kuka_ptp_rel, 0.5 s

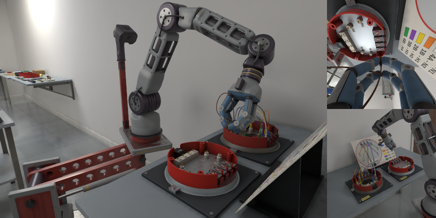R joints 65 23 93 -33 72 19, 426 -545 186, -49 -16 -86, 32 -95 -1, 0, tips 18 -9 144, 18 6 145, -18 7 145, -18 -8 145. Torso joints 285. Base. Camera 23 -1037 414, 34 90 -27, 93 -36 -2

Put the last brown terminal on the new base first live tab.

PTP_REL {A1 -1.54, A2 5.27, A3 5.25, A4 -8.31, A5 -5.57, A6 10.85}
